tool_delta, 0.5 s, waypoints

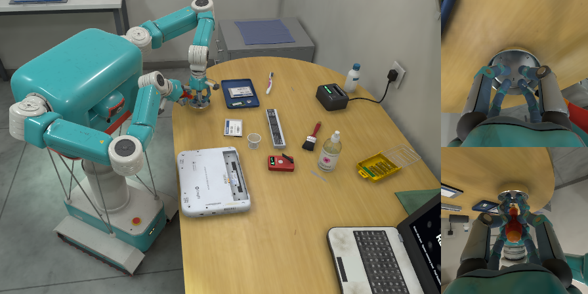R -117 819 1137, 43 65 62, -29 -55 78, 17, tips 0 -16 122, 14 0 122, 0 14 122, -16 0 122. L -64 899 1207, 0 100 0, 16 0 -99, 22, tips 0 18 123, 18 0 123, 0 -17 123, -17 0 123. Base. Camera 1674, 2 69 72, 100 -3 0

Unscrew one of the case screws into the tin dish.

R502497508500500500485t500522486i470509478m505464469r530509479 L500500500500500500501t500500500i501500500m500500500r500500500 B500500500
